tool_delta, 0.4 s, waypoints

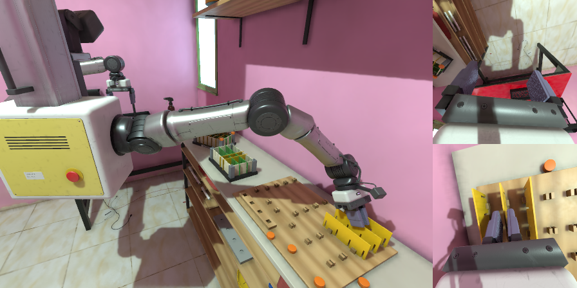R 437 482 473, 23 82 -52, -91 0 -41, 13. L -470 220 1011, 0 100 0, -100 0 0, 94. Base. Camera 557, 0 41 91, 100 1 0

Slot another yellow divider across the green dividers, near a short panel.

R500500500500500500487
